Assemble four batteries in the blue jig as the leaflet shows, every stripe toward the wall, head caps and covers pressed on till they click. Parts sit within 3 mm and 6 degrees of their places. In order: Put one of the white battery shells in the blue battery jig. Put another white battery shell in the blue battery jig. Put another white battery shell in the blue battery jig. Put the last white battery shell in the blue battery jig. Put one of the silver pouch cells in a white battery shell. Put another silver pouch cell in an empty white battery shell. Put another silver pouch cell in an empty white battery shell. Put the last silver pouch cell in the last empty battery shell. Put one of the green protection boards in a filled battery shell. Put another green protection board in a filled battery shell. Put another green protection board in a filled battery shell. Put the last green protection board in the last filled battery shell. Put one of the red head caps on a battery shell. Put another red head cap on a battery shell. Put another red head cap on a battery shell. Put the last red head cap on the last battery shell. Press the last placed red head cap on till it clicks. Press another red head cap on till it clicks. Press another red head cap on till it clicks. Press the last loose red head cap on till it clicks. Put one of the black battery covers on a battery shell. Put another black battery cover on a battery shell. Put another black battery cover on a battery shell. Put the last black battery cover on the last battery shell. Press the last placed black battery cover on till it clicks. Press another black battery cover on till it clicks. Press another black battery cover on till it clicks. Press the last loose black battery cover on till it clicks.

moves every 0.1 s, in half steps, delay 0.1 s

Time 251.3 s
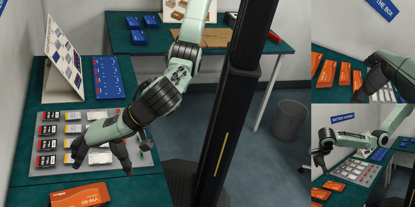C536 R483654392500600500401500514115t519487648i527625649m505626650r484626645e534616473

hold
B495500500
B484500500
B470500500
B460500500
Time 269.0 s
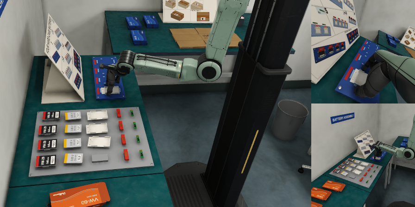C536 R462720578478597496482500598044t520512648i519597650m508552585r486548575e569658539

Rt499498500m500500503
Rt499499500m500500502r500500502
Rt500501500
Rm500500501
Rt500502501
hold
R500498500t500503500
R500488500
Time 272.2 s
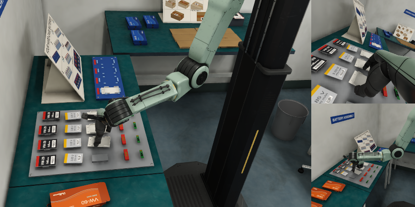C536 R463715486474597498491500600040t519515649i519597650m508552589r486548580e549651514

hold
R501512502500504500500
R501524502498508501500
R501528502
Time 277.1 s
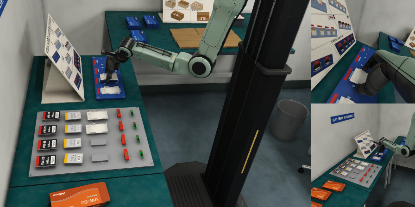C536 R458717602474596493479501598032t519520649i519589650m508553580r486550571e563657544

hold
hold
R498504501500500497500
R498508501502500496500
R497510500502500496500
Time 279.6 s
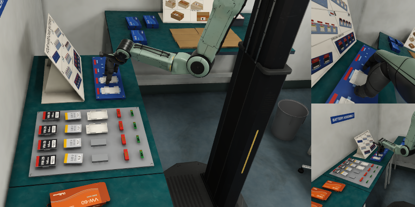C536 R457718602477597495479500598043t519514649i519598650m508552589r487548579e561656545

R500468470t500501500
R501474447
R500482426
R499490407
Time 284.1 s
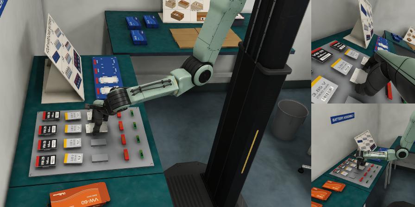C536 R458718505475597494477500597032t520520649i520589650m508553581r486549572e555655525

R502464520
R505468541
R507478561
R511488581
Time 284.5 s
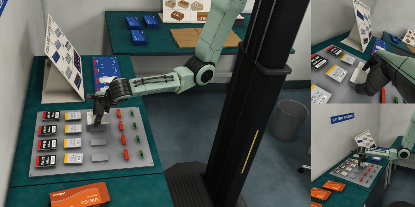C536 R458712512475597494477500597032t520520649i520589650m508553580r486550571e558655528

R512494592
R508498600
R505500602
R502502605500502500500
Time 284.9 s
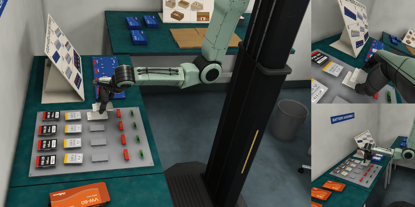C536 R460711532475597493477501597032t520520649i520589650m508553580r486550571e566657535

R499500604
R495500605
R492500605
R491500603
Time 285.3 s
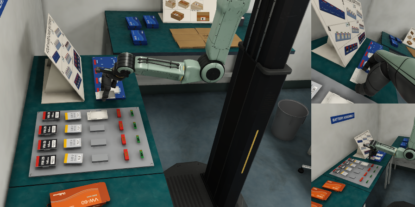C536 R460711555476597493477502597032t520520649i520589650m508553580r486550571e570658538

R488500603
R489500604
R489500604
R489500604
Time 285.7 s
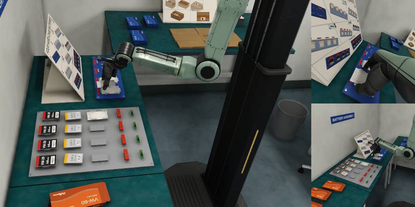C536 R457711578476597493477502597032t520520649i520589650m508553580r486550571e568657540

R487500605
R487500605503502500500
R489500604
R488502600
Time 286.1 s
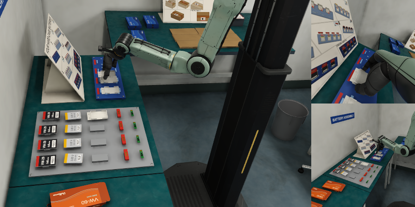C536 R455711604476597493478501597032t520520649i520589650m508553580r486550571e559656546

R489506597
R490514581
R491520563
R494524539
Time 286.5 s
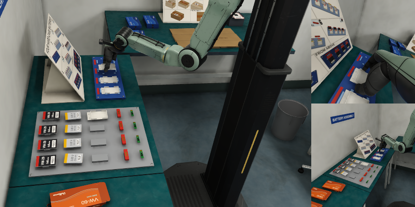C536 R453713620476597493478501597032t520520649i520589650m508553580r486550571e553654552

R497522520
R499514508
hold
R499500498
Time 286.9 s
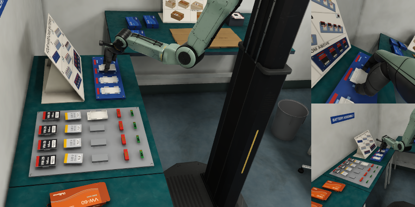C536 R452717625476597494478501598032t520520649i520589650m508553580r486550571e550653555

hold
hold
hold
R500504500502502499500
R500508500
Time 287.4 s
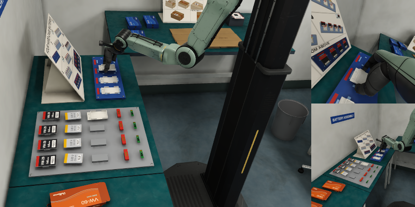C536 R452717625475597494478501598032t520520649i520589650m508553580r486550571e550653555

R500508500500502497500
R500510500
R500508500500502497500
R500506500t501504500i500497500
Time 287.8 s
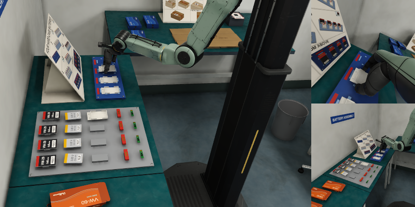C536 R452719625477597495479500598032t520520649i520589650m508553580r486550571e549653555

R500504500500500500500t500501500i500499500
Rt500499500i500501500
hold
Rt500499500
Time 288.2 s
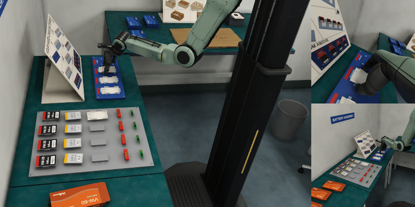C536 R452720625477597495480500598033t520520649i519590650m508553580r486550571e549652555

R500500500t500498500i500501500
Rt500496500i500503500
Rt500493500i500508500m500499503r500499503
Rt500493500i500506500m500499506r500499505
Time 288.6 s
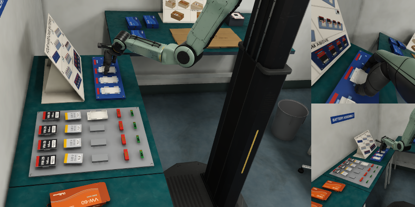C536 R452720625477597495480500598036t520518649i519592650m508553580r486550571e548652555

Rm500500507r500499506
Rt500499500m500500506r500499505
Rt500501500
Rt500502500r500500502
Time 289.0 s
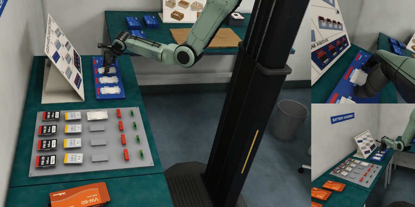C536 R452720625477597495480500598045t520511649i519598650m508553587r487549577e548652555

Rm500500501
hold
R500498500
R500486500
R500474497t500502500i500499500
R501468487t500503500i500497500
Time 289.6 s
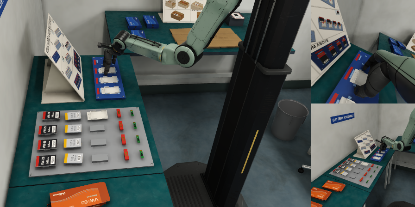C536 R452719625477597495480500598043t520513649i519598650m508552589r487549579e549653555

R504470472t500505500i501494500m500500496r500500497
R505474449t500501500i500501500m500500501r500500501
R506480429i500502500m500500501r500500501
R509490410
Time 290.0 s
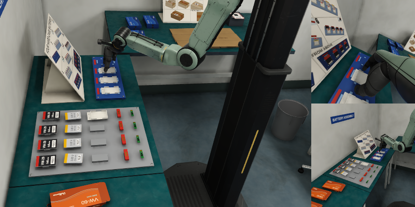C536 R453712617477597495480500598038t520517649i520595650m508552589r487549579e554655550

R510496399
R511498393498498501500
R510500391
R510502391
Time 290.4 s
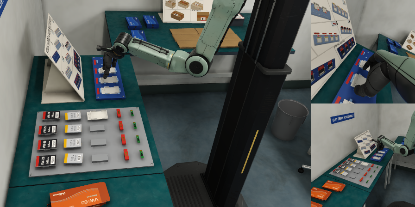C536 R455710597477597496480500598040t520516649i520597650m508552590r486549580e561656544

R510502391498500501500
R510502391
R510502391498498501500
R510502391
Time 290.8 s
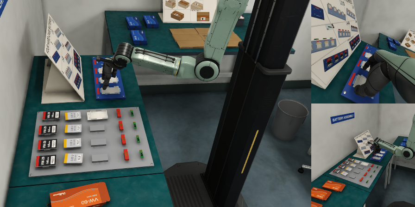C536 R458710574476597496480499598040t520515649i520597650m508552590r486549580e568657539

R510502391
R506502392
R501502396497498500500
R495502408
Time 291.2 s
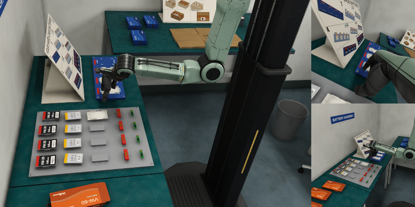C536 R460710550475597496480499598040t520515649i520597650m508552590r486549580e570658537

R485502422
R471504437497500500500
R465510451
R472518468
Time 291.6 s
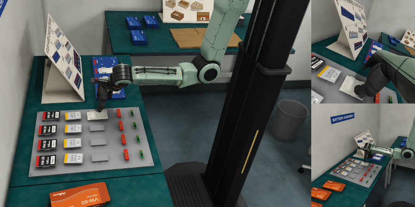C536 R456711531475597495479499598040t520515649i520597650m508552590r486549580e561656533

R485522483498498501500
R495514494
hold
hold
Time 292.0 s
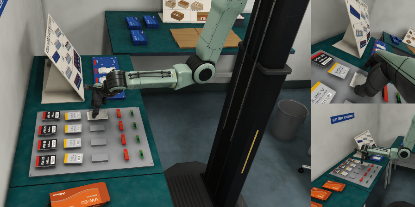C536 R453715528474597495479500598040t520515649i520597650m508552590r486549580e559656532

R500500500
R500502500
R503506498
R509512496499498498500
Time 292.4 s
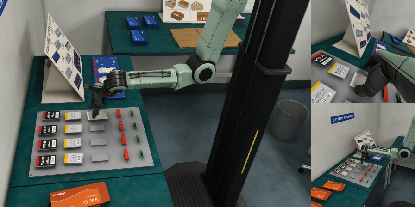C536 R453715528474596495479500598040t520515649i520597650m508552590r486549580e559656532

R509518496499496498500
R504522499500496500500
R502520499
R500516500
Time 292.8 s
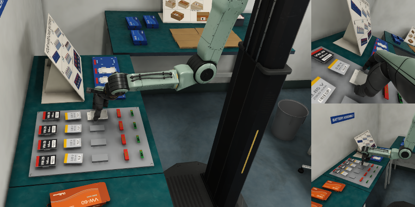C536 R455719527475597494477500597040t520515649i520597650m508552590r486549580e560656532

R500508500
hold
hold
Rt500503500i500497500
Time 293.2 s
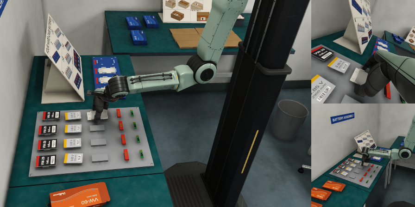C536 R455721527475597494476500597040t520515649i520597650m508552590r486549580e560656532

Rt500507500i500493500
Rt500510500i500490500
Rt500502500i500498500
Rt500504499i501496499m500500497r500500497
Rm500500496r500500496
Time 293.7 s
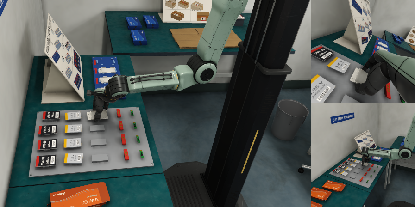C536 R455721527475597494476500597032t520521649i520591650m508552590r486549580e560656532

Rt500505499i500495499
Rm500500496r500500497
Rm500500496r500500497
Rm500500496r500500497
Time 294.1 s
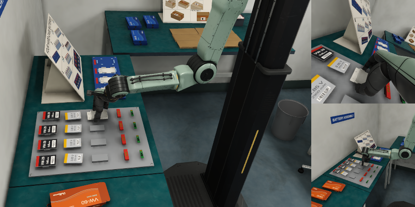C536 R455721527475597494476500597032t520521648i520591649m508553585r487549576e560656532

Rm500500497r500501497
R500492500
R500480500
R502468503
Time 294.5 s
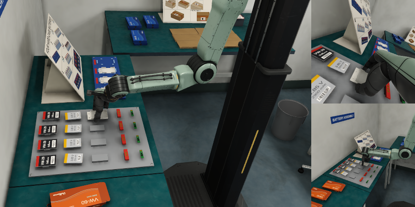C536 R455720527475597494476500597032t520521648i519591649m508553581r486550572e560656532

R507456510
R515460524
R523476538
R523490555
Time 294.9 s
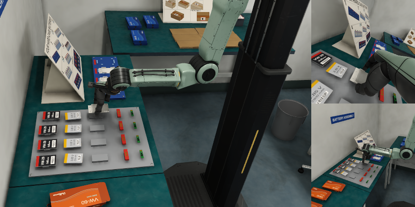C536 R457712530475597494476500597032t520521648i519591649m508553580r486550571e563657534

R517498574
R507500589
R498500600
R491500607
